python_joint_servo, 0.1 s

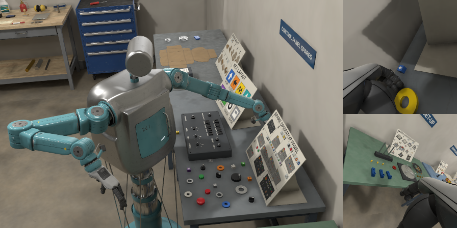R joints 75 116 -68 140 82 -55 31, 308 -418 319, 0 0 -100, 100 0 0, 96, tips 15 -12 123, 21 106 124, 4 106 125. L joints 19 55 -14 45 79 -36 -27, 429 651 14, 0 0 -100, -97 -25 0, 61, tips 15 -8 124, 24 -85 125, 7 -84 125. Torso joints 416. Base. Camera 1179 -1004 1304, -58 62 -53, 76 65 -6
right.servo_j([1.316, 2.030, -1.185, 2.436, 1.429, -0.958, 0.535])
right.gripper.move(0.096)
right.move_thumb(0.015, -0.012, 0.123)
right.move_index(0.021, 0.106, 0.124)
right.move_middle(0.004, 0.106, 0.125)
left.servo_j([0.336, 0.964, -0.236, 0.783, 1.373, -0.629, -0.470])
left.gripper.move(0.061)
left.move_thumb(0.015, -0.008, 0.124)
left.move_index(0.024, -0.085, 0.125)
left.move_middle(0.007, -0.084, 0.125)
torso.move(0.416)
base.move(0.000, 0.000, 0.000)

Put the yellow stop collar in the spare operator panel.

right.servo_j([1.315, 2.027, -1.182, 2.436, 1.428, -0.962, 0.538])
left.servo_j([0.344, 0.957, -0.239, 0.768, 1.372, -0.631, -0.480])
left.gripper.move(0.058)
left.move_thumb(0.015, -0.012, 0.124)
left.move_index(0.024, -0.082, 0.125)
left.move_middle(0.007, -0.083, 0.125)
